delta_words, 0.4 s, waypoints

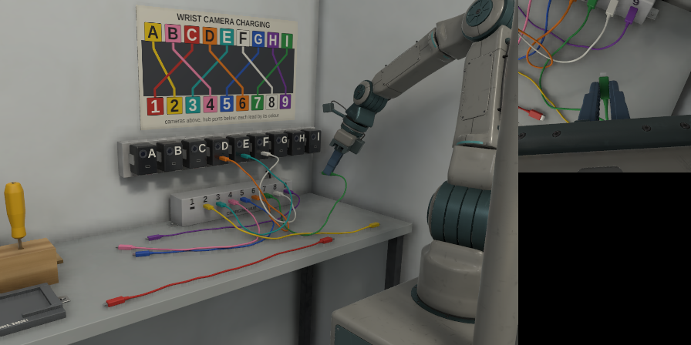R 195 260 1246, -40 90 19, 42 0 91, 12. Camera 401, 0 21 98, 100 -2 0

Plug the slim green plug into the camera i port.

R right 6 up 45 away 96 cw 14 tipright 1 close 12
